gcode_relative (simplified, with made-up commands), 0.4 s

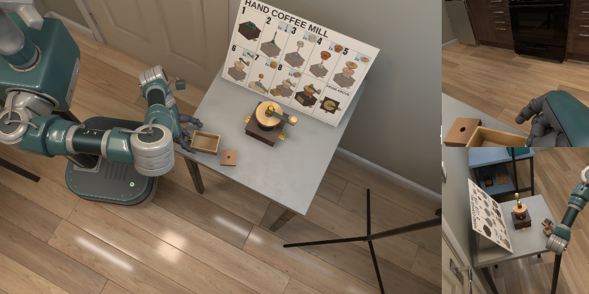R 457 -41 58, 67 -6 -74, -8 -100 1, 50, tips 15 2 125, 15 91 126, 6 44 74, -10 40 66, -21 39 60. Base. Camera 612 -424 1283, -6 28 -96, 99 15 -2

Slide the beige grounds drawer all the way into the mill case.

G91 G1 X14.5 Y-1.1 Z-14.6 A-0.4 B-0.5 C0.0 S46.3
M100 (thumb) 0.0 1.3 0.0
M100 (index) -0.1 0.5 -1.0
M100 (middle) 0.0 -0.1 1.4
M100 (ring) 0.0 0.0 0.8
M100 (little) -1.3 0.0 0.0
